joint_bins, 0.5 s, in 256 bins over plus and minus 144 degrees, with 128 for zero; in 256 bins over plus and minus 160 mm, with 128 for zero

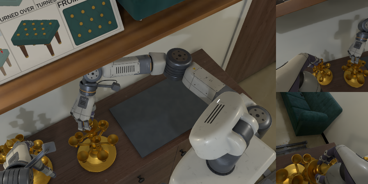R joints 90 3 -81 66 116 -77 -56, 515 131 300, 0 -1 -100, -45 89 -1, 20, tips 15 30 124, 23 64 125, 6 65 125, -10 40 61, -21 39 56. L joints 83 84 -32 113 105 -96 41, 400 360 522, 0 -34 -94, -100 0 0, 96, tips 15 12 123, 21 -106 124, 4 -106 125, -13 -107 122, -28 -104 102. Torso joints 750. Base. Camera -28 391 1351, 41 -39 -83, -68 -73 1

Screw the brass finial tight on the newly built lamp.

137 134 116 147 105 146 189 13 128 123 130 128 131 129 128 131 129 128 128 126 128 128 126 128 128 128 128 128 128 128 255 128 128 128 128 128 128 128 128 128 128 128 128 128 128 128 127 128 128 128
